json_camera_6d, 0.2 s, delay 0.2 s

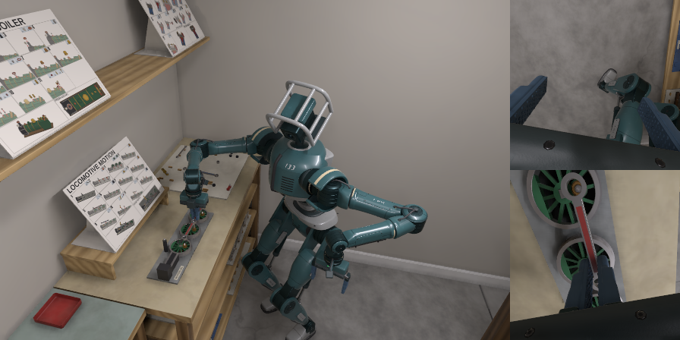R -258 202 1567, -3 84 54, 97 14 -17, 8. L 274 420 1350, -3 84 54, -85 -30 44, 110. Base. Camera 1107, 2 -84 -54
{"right": {"position": [-0.258, 0.202, 1.567], "rotation": [0.223, -0.517, 0.826, 0.974, 0.144, -0.173], "gripper": 0.008}, "left": {"position": [0.274, 0.420, 1.350], "rotation": [-0.532, 0.445, -0.720, -0.846, -0.305, 0.437], "gripper": 0.110}, "base": [0.000, 0.000, 0.000]}

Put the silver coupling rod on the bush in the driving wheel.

{"right": {"position": [-0.259, 0.224, 1.581], "rotation": [0.224, -0.516, 0.827, 0.974, 0.145, -0.173], "gripper": 0.000}, "left": {"position": [0.274, 0.420, 1.350], "rotation": [-0.532, 0.445, -0.720, -0.846, -0.305, 0.437], "gripper": 0.110}, "base": [0.000, 0.000, 0.000]}
